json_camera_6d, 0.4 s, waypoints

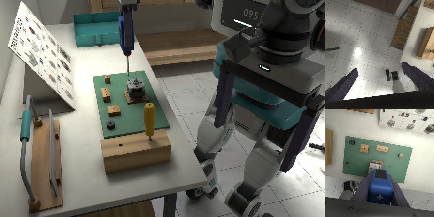R -120 -229 984, -3 79 61, -30 -59 75, 42. L 155 55 512, -3 79 61, -66 -47 59, 128. Base. Camera 652, 3 -79 -61
{"right": {"position": [-0.120, -0.229, 0.984], "rotation": [-0.954, 0.161, -0.254, -0.299, -0.585, 0.753], "gripper": 0.042}, "left": {"position": [0.155, 0.055, 0.512], "rotation": [-0.750, 0.384, -0.538, -0.661, -0.470, 0.585], "gripper": 0.128}, "base": [0.000, 0.000, 0.000]}

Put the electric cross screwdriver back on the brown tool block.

{"right": {"position": [-0.116, -0.142, 0.855], "rotation": [-0.956, 0.157, -0.246, -0.291, -0.590, 0.753], "gripper": 0.032}, "left": {"position": [0.155, 0.056, 0.512], "rotation": [-0.750, 0.384, -0.538, -0.661, -0.470, 0.585], "gripper": 0.128}, "base": [0.000, 0.000, 0.000]}
